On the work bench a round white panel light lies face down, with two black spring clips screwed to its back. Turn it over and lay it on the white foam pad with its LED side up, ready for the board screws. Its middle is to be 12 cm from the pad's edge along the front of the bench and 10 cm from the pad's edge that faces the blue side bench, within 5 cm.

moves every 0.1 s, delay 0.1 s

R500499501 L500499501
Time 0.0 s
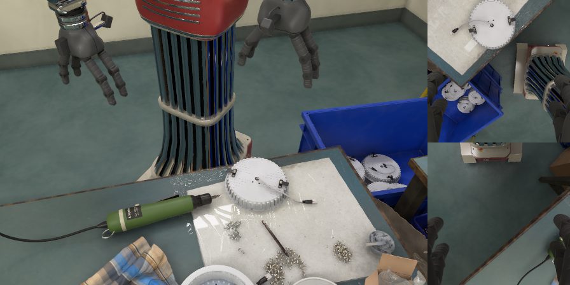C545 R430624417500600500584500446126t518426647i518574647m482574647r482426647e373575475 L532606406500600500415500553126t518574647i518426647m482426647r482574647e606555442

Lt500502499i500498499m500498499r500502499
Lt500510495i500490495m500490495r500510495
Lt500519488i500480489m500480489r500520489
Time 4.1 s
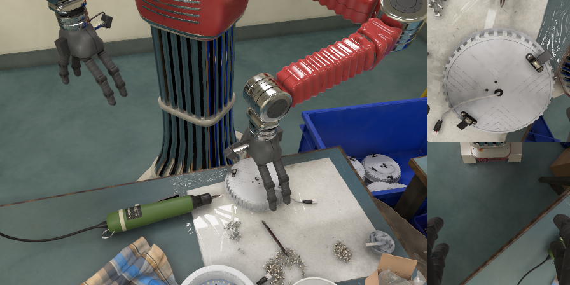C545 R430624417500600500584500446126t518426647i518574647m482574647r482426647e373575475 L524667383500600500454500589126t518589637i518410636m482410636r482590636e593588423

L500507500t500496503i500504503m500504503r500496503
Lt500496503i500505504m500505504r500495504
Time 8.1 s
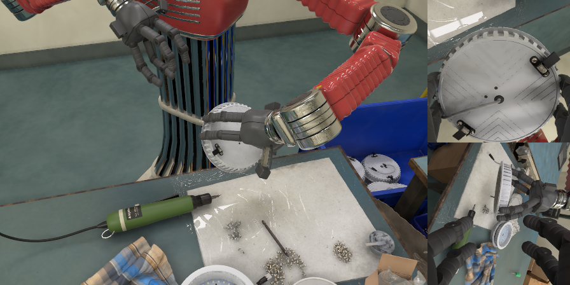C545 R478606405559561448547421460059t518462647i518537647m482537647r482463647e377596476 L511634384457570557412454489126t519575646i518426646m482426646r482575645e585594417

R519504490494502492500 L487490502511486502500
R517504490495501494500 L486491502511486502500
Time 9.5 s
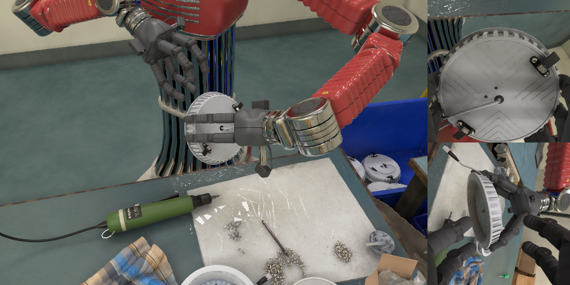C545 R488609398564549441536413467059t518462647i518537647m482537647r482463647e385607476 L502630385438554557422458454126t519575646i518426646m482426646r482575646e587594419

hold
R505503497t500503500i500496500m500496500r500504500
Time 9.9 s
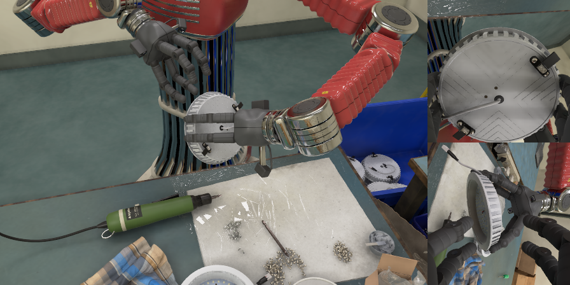C545 R489610397564549441536413467056t518464647i518536647m482536647r482464647e386607476 L502630385438554557422458454126t519575646i518426646m482426646r482575646e587594419

R513510490t500505500i500495500m500495500r500505500
R512508490t500505500i500495500m500495500r500505500
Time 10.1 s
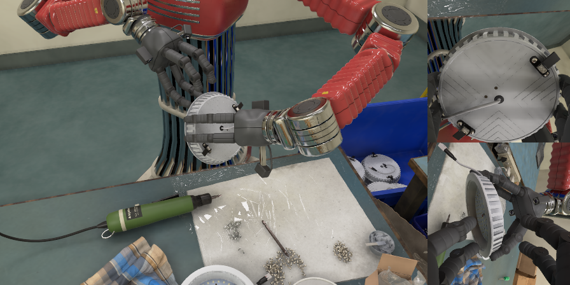C545 R492613395564549441536413467050t518467647i518533647m482533647r482467647e388608474 L502630385438554557422458454126t519575646i518426646m482426646r482575646e587594419

R511507491t500505500i500495500m500495500r500505500
R509505493t500505500i500495500m500495500r500505500
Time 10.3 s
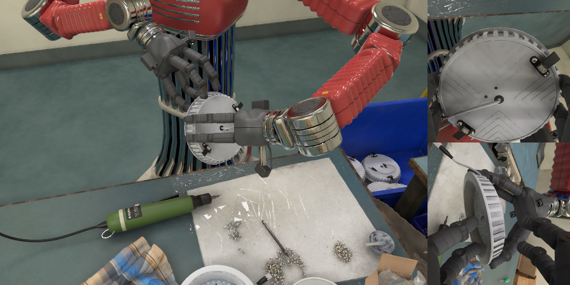C545 R494615393564549441536413467044t518470647i518530647m482530647r482470647e391608473 L502630385438554557422458454126t519575646i518426646m482426646r482575646e587594419

R506503496t500505500i500495500m500495500r500505500
R503501499t500505500i500495500m500495500r500505500
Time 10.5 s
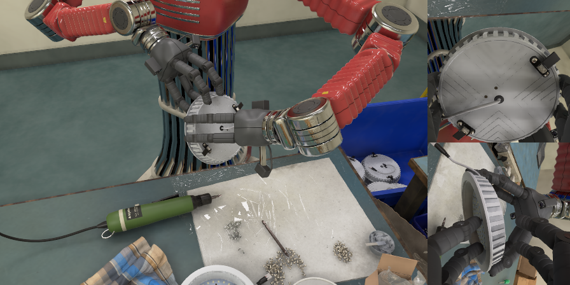C545 R496616391564549441536413467038t518473647i518527647m482527647r482473647e393609472 L502630385438554557422458454126t519575646i518426646m482426646r482575646e587594419

Rt500505500i500495500m500495500r500505500
Rt500505500i500495500m500495500r500505500
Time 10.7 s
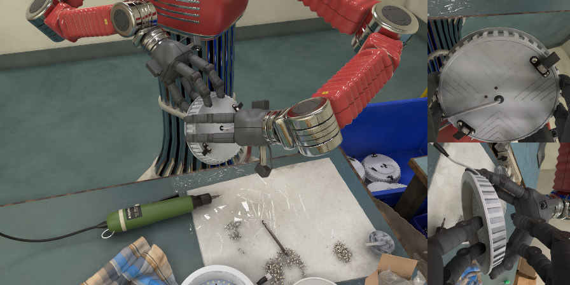C545 R496617391564549441536413467032t518476647i518524647m482524647r482476647e394609472 L502630385438554557422458454126t519575646i518426646m482426646r482575646e587594419

Rt500505500i500495500m500495500r500505500
Rt500505500i500495500m500495500r500505500
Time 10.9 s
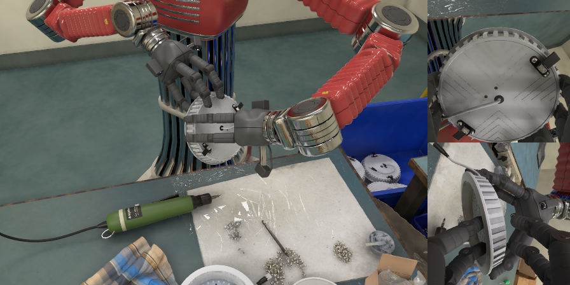C545 R496617391564549441536413467026t518479647i518521647m482521647r482479647e394609472 L502630385438554557422458454126t519575646i518426646m482426646r482575646e587594419

Rt500505500i500495500m500495500r500505500
Rt500505500i500495500m500495500r500505500
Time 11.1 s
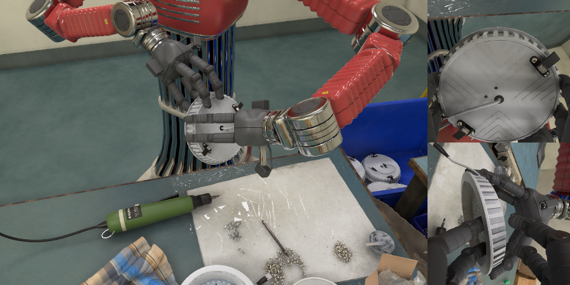C545 R496617391564549441536413467020t518482647i518519647m482519647r482481647e394609472 L502630385438554557422458454126t519575646i518426646m482426646r482575646e587594419

Rt500505500i500495500m500495500r500505500
Rt500505500i500495500m500495500r500505500
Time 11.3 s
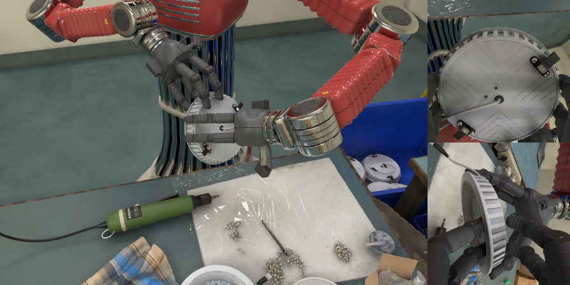C545 R496617391564549441536413467014t518485647i518516647m482516647r482484647e394609472 L502630385438554557422458454126t519575646i518426646m482426646r482575645e587594419

Rt500499500i500495500m500495500r500505500
Rt500499500i500494500m500495500r500505500
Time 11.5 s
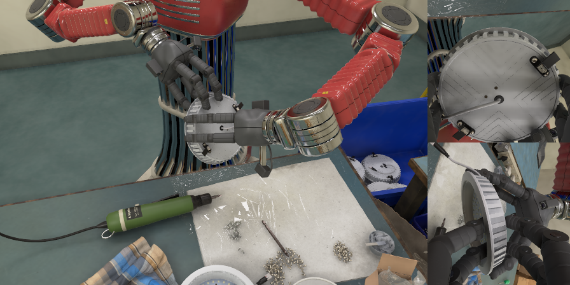C545 R496617391564549441536413467010t518487647i518513647m482513647r482487647e394609472 L502630385438554557422458454126t519575646i518426646m482426646r482575645e587594419

Ri500500499m500499500r500506500
Rt500502499i500498499m500498499r500502499
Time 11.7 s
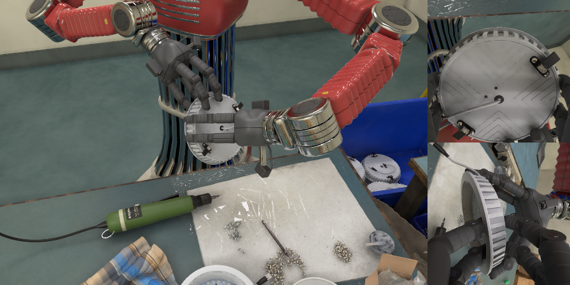C545 R496617391564549441536413467010t518485647i518512647m482511647r482489647e394609472 L502630385438554557422458454126t519575646i518426646m482426646r482575646e587594419

Rt500511496i500486494m500487494r500513494
Rt500518492i500474487m500474487r500524487
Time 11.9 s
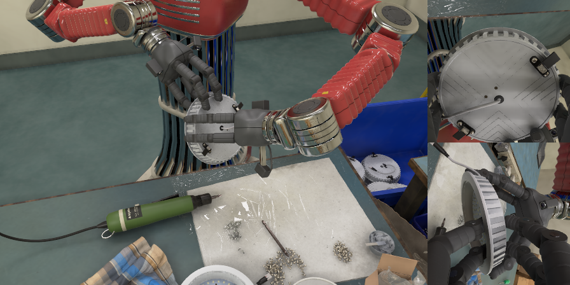C545 R496617391564549441536413467010t518486647i518512647m482512647r482490647e394609472 L502630385438554557422458454126t519575646i518426646m482426646r482575645e587594419

Rt500522489i500467481m500468481r500531481
hold
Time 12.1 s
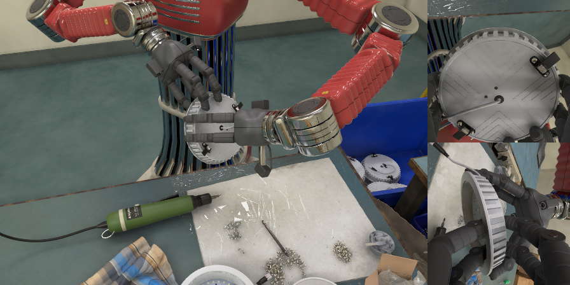C545 R496617391564549441536413467005t518489646i518510646m482510646r482491646e394609472 L502630386438554557422458454126t519575646i518426646m482426646r482575645e587594419

R500498501t500519490m500469481
L501499501i500544505m500544505
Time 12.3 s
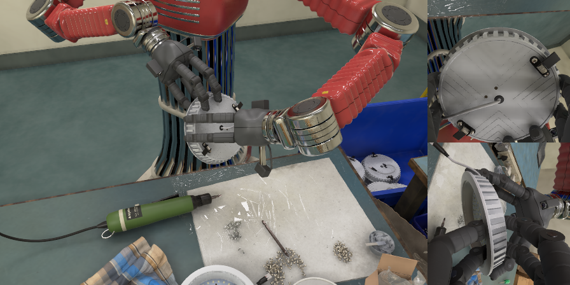C545 R496617391564549441536413467004t518490645i518510646m482510646r482491646e394609472 L502630385438554557422458454126t519575646i518426646m482426646r482575645e587594419

Lt499485504i500526506m500526506r500473506
L502498500t499511493i500493497m500493497r500506497
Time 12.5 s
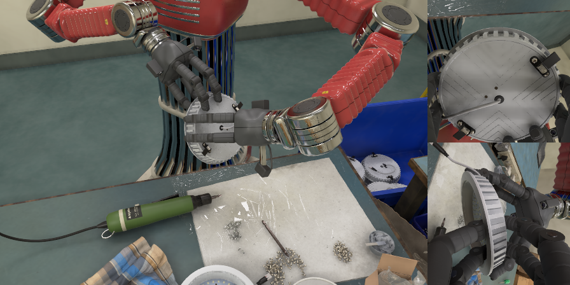C545 R496617391564549441536413467004t518490645i518510646m482510646r482491646e394609472 L502630386438554557422458454126t519575646i518426646m482426646r482575645e587594419

Lt499524483i500474485m500474485r500525485
L503497498t500526481i500470481m500470481r500527482
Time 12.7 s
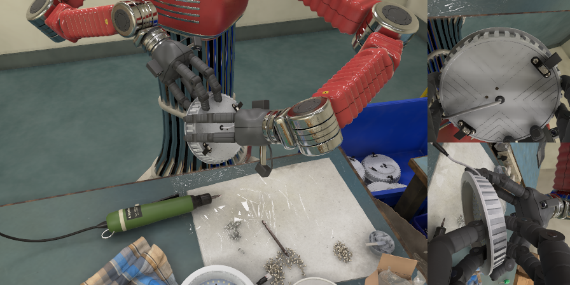C545 R496617391564548441536412468003t518490645i518510646m482510646r482491646e394609472 L502630386438554557422458454126t518580643i518424645m482424645r482578644e587594419

L507492494t500517486i500476483
L511486491499500499500t500506495i500491492m500491492r500509493
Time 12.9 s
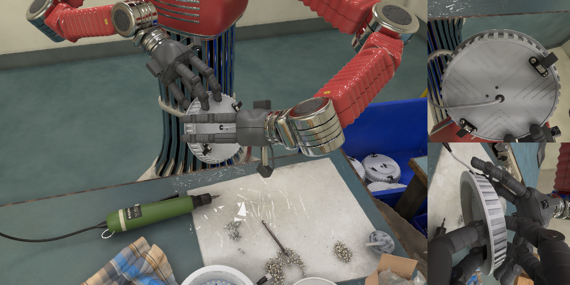C545 R496617391564549441536413467003t518490645i518510646m482510646r482491646e394609472 L503629385438554557422458454126t518599629i518402633m482402632r482598632e587594419

L511483491495500494500t500501499i500498498m500498498
R500498501499499501500 L509483493490500489500r500501499
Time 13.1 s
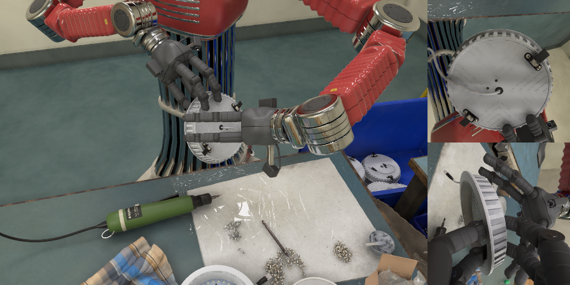C545 R496617391564549441536413467003t518490645i518510646m482510646r482491646e394609472 L506626382439556556421459455126t518601627i518399629m482399629r482602629e587593418

R500498501494496505500t501517491i500469481 L507481494487500487500
R500498501488491510500 L506481496487500486500
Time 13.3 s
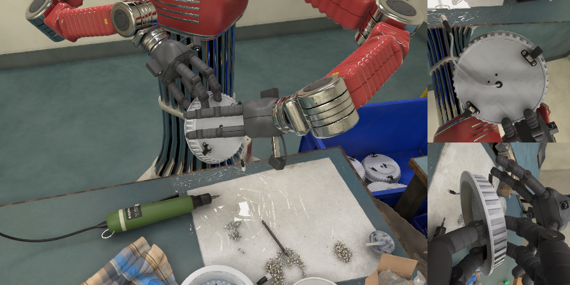C545 R496617391564549441538413469003t518490645i518510646m482510646r482491646e394609472 L508623381444566551417462458126t518601627i518399629m482399629r482602629e587590418

R501499501480485518500e489476494 L505480497487500486500
R500498500472480525500 L504480498488500486500
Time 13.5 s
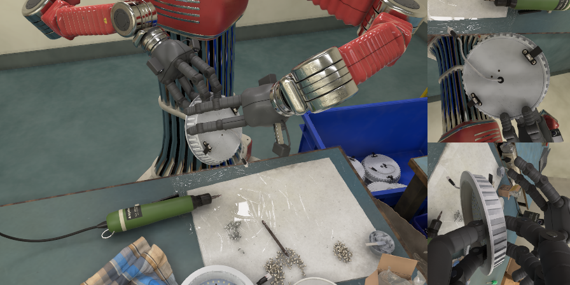C545 R496617391565548441548414482003t518490645i518510646m482510646r482491646e393607472 L509619379452576544414468461126t518601627i518398629m482398629r482601629e588587417

R500498500467476530500 L502479499488500486500
R500498501465473532500 L500478500487501486500
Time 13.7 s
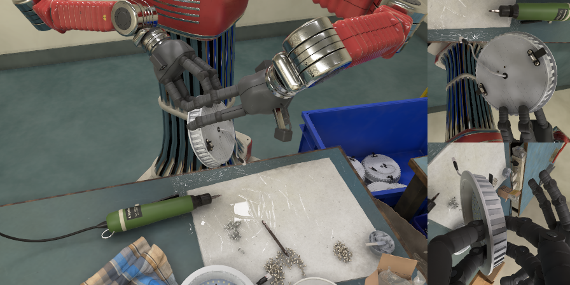C545 R496617391564548440566425510003t518490645i518510646m482510646r482491646e390600470 L510615378461584536411474464126t518601627i518398629m482398629r482601629e587586416

R500498501465473532500 L499479502487501486500
R500498501465474532500 L498479504488500487500e491492491
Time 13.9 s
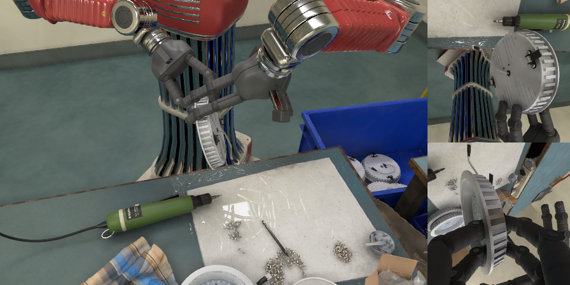C545 R496617391565548441576450542003t519491645i518510646m482510646r482491646e388591468 L510611378470591527408480467126t518601627i518398629m482398629r482601629e585585415

R500498501464473533500 L497480505488500487500e491489491
R501498501464473533500 L496480506488500486500e488487489
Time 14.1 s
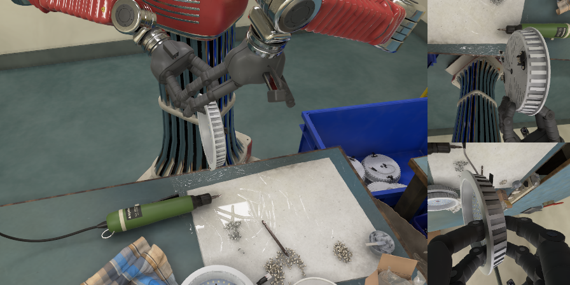C545 R496617391564548441574482565003t519491645i518510646m482510646r482491646e388582467 L510607379479596519406486468126t518601627i518398629m482398629r482601629e583583413

R500498501464473533500 L493485507488500486500e486488488
R500499501465474532500t500516492m500468480r500530481 L493490507489500488500e487492490
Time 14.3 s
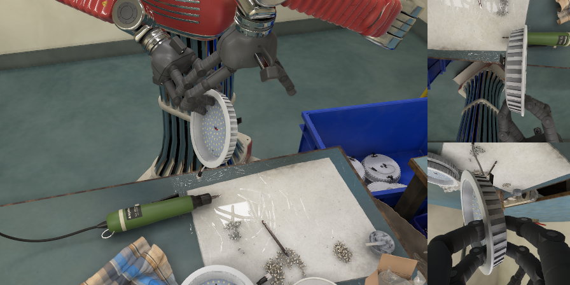C545 R497617391564548441558519579003t519491645i518510646m482510646r482491646e389572466 L509603380490599510405493469126t518601627i518398629m482398629r482601629e581580410

R500498501465474532500 L496494505493500493500e492496494
R501498501465474532500
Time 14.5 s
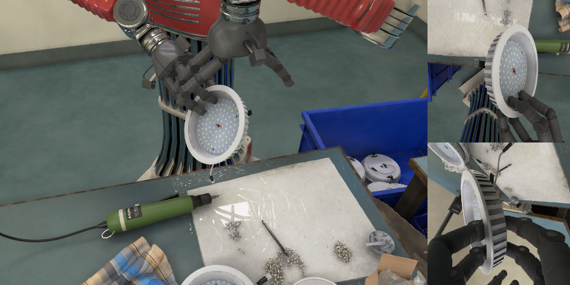C545 R496617391565548441533552579003t518491645i518510646m482510646r482491646e391564465 L508602381498600502405498469126t518601627i518398629m482398629r482601629e578579408

R501499501466475530500
R501498501469477527500
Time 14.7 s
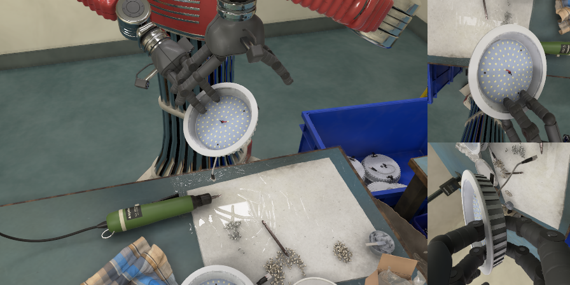C545 R496617391564549441504575566003t518491645i518510646m482510646r482491646e394557465 L508602381499600501405499469126t518601627i518398629m482398629r482601629e577578407

R499498501475481523500
R500498501482487516500
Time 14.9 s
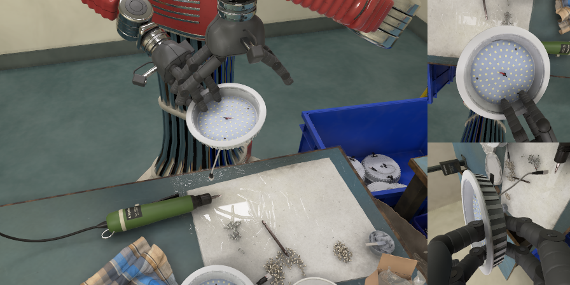C545 R496617391565548441478586546003t518491645i518510646m482510646r482491646e396553465 L508602381498600501405499469126t518601627i518398629m482398629r482601629e577578408

R501498501490493509500
hold
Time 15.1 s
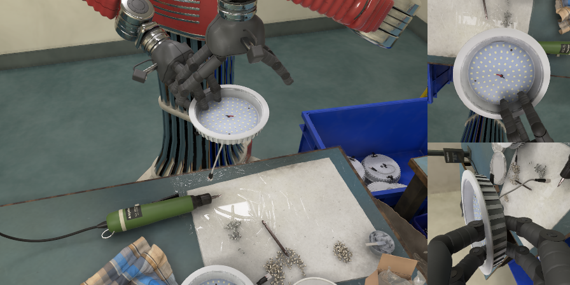C545 R496617391565548441465588534003t518491645i518510646m482510646r482491646e397550466 L508602381498600501405499469126t518601627i518398629m482398629r482601629e577578408

hold
hold
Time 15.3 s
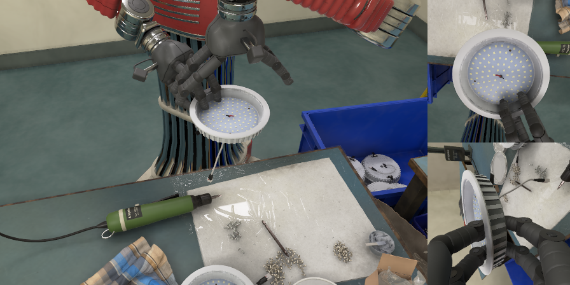C545 R496617391565549441464587533003t518491645i518510646m482510646r482491646e398549466 L508602381498600502405499469126t518601627i518398629m482398629r482601629e577578408

hold
hold
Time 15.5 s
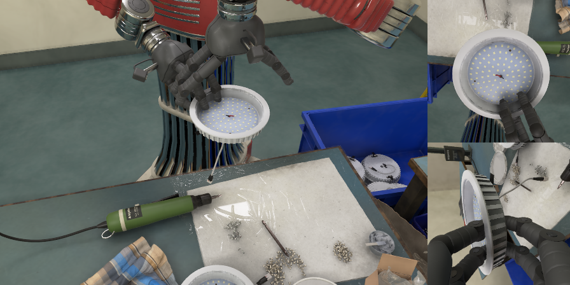C545 R496617391565549441464587533003t518491645i518510646m482510646r482491646e398549466 L508602381498600502405499469126t518601627i518398629m482398629r482601629e577578408

hold
hold
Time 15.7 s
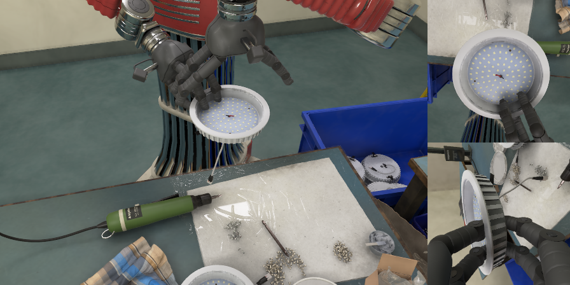C545 R496617391565549441464587533003t518491645i518510646m482510646r482491646e398549466 L508602381498600502405499469126t518601627i518398629m482398629r482601629e577578408

hold
hold
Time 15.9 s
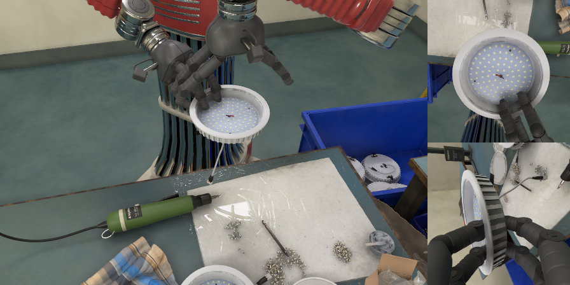C545 R496617391565549441464587533003t518491645i518510646m482510646r482491646e398549466 L508602381498600502405499469126t518601627i518398629m482398629r482601629e577578408

Rt500515493r500531481 L499506501t500496503i500504503m500504503r500496503e503497502
L498514500t500495505i500506504m500506504r500494504e505497503
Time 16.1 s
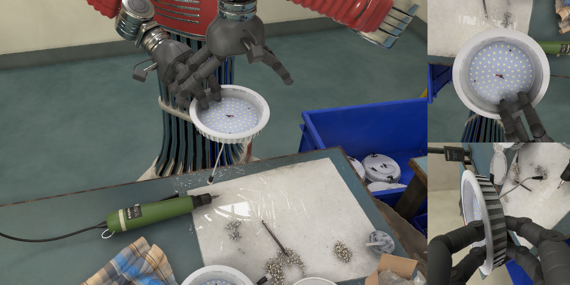C545 R496617391565549441464587533003t518491645i518510646m482510646r482491646e398549466 L508602381498600502405499469126t518601627i518398629m482398629r482601629e577578408

L499519500501500501500t500495504e505500504
L499519500t500496504i500505503m500505503r500495503
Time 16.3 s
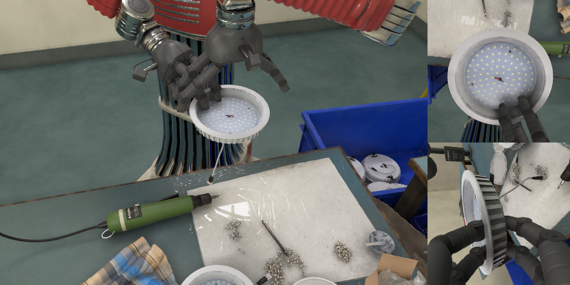C545 R496617391565549441464587533003t518490645i518510646m482510646r482491646e398549466 L507606381498600502405499470126t518597630i518402632m482402632r482597632e578577408

R500498500 L499518500t500494505i500505502m500505502r500495502
L500516501t500494505i500505503m500505503r500496503
